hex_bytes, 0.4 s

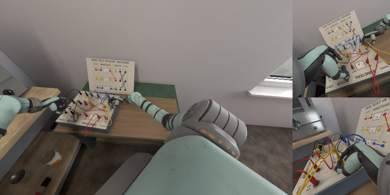R -234 582 413, -69 44 -57, -66 -5 75, 2, tips 15 28 90, 15 50 92, 5 36 62. L -402 459 298, 38 93 1, 4 0 -100, 11, tips 14 -22 90, 14 -57 92, 6 -36 62. Base. Head -46 46. Camera 697, 4 75 66, 100 -5 0

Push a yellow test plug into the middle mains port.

7D980080E800800800FED8017F38018027E17F5800800800800800800800800800DC0800800800800800800800800800800800800800800
